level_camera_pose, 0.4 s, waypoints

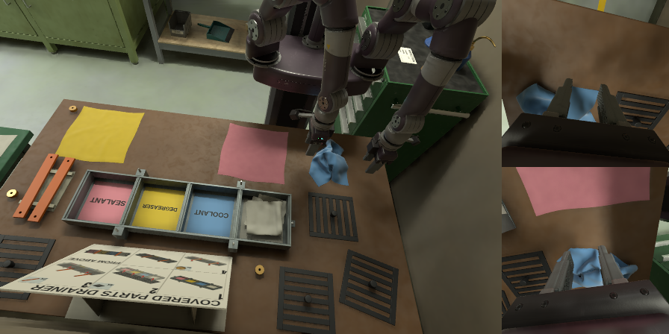R 267 701 532, 0 100 0, 8 0 100, 43. L 481 721 482, 0 100 0, -8 0 -100, 43. Base. Camera 812, 7 85 53, 100 -8 0
R567675383500600500508500600043 L620680371500600500492500400043 B500500500

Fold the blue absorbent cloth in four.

R568677381500600500502500600046 L620681371500600500492500400044 B500501500
